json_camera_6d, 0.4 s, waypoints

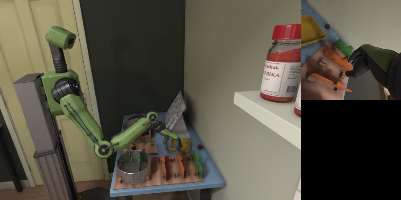R 121 280 938, 5 100 8, 100 -5 -3, 29, tips 15 25 125, 23 69 126, 6 69 126, -10 40 66. Base. Camera 720, -5 -94 -35
{"arm": {"position": [0.121, 0.280, 0.938], "rotation": [0.025, -0.080, 0.996, 0.998, -0.048, -0.029], "gripper": 0.029, "thumb": [0.015, 0.025, 0.125], "index": [0.023, 0.069, 0.126], "middle": [0.006, 0.069, 0.126], "ring": [-0.010, 0.040, 0.066]}, "base": [0.000, 0.000, 0.000]}

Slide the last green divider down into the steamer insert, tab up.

{"arm": {"position": [0.261, 0.281, 0.941], "rotation": [-0.025, -0.127, 0.992, 0.998, -0.057, 0.018], "gripper": 0.029, "thumb": [0.015, 0.025, 0.125], "index": [0.023, 0.069, 0.126], "middle": [0.006, 0.069, 0.126], "ring": [-0.010, 0.040, 0.066]}, "base": [0.000, 0.000, 0.000]}
